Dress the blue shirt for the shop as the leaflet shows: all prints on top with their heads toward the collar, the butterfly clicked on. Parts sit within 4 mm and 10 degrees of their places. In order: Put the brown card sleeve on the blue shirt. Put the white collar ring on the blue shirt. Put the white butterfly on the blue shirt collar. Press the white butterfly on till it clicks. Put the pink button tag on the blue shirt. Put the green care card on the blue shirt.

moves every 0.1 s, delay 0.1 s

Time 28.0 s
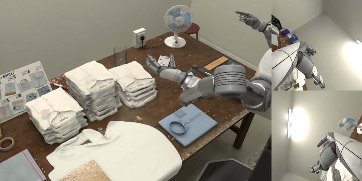C541 R676690652412461474470503595053t511503634i516598636m506547580r489543571e758781602 L535686526476485596597503524104t509510633i525388635m507387635r489387631e584643423

R534460515488495529500t500501499i500500499m500500501
R537462516489493529500t500513501i500488501m500500499r500500499
R539465517489492528500t500501500i500499500m499500500r500499500
R540469518489491528500t500498500
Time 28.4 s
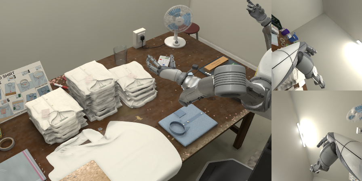C541 R693669659441422478459505591046t512508634i516593636m507547580r489544571e748783607 L535686526476485596597503524104t509510633i525388635m507387635r489387631e584643423

R541473519488490528500
R540477520488489527500
R538481522488488526500
R535486525487486525500
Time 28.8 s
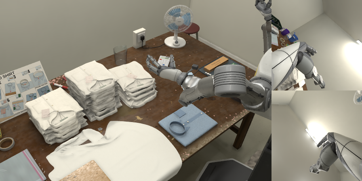C541 R711658669479403487444501583052t511504634i516598635m506547580r489543571e740783614 L535686526476485596597503524104t509510633i525388635m507387635r489387631e584643423

R530492529486485524500
R523498532486484523500
R515504535484483521500
R506512539482482518500
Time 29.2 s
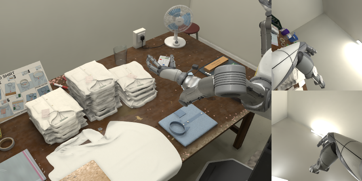C541 R723655681509400503429495570052t511504634i516598635m506547580r489543571e737780619 L535686526476484596597503524104t509510633i525388635m507387635r489387631e584643423

R496520542481482515500
R486526542480482512500
R478532541479483509500
R473537538479485507500
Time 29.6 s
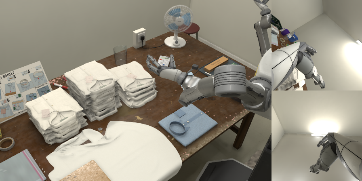C541 R722665702527411538413494548052t511504634i516598635m506547580r489543571e742778620 L535686526476485596597503524104t509510633i525388635m507387635r489387631e584643423

R469540532479487504500
R467542527480488502500
R467544524480489501500
R467546522480490501500
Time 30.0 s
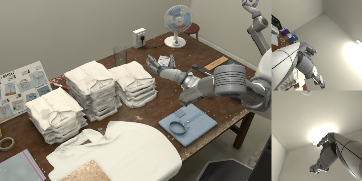C541 R708683717523428566405500532052t511504634i516598635m506547580r489543571e751774619 L535686526476485596597503524104t509510633i525388635m507387635r489387631e584643423

R467547520480491501500
R467548517480491501500
R469550514480493501500
R471552512480494502500
